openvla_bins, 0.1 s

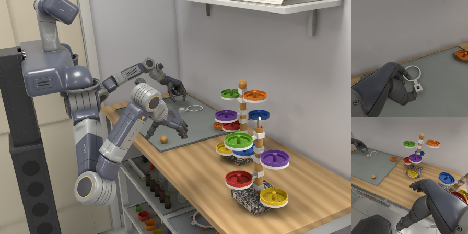R -39 56 1367, -24 68 70, 88 -15 45, 96, tips 15 -12 123, 21 106 124, 4 106 125, -13 107 122, -28 104 102. L 18 -92 2099, 27 96 -6, -89 22 -39, 22, tips 15 -21 124, 15 -73 126, 7 -44 74, -10 -40 66, -21 -39 60. Base. Camera 1631, -7 -93 -37

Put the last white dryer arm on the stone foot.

128 128 128 128 128 128 255 128 128 128 128 128 128 128 128 128 128 128 128 128 128 128 129 132 127 128 128 128 58 128 128 128 128 128 128 128 128 128 128 128 128 128 128 128 128 128 128
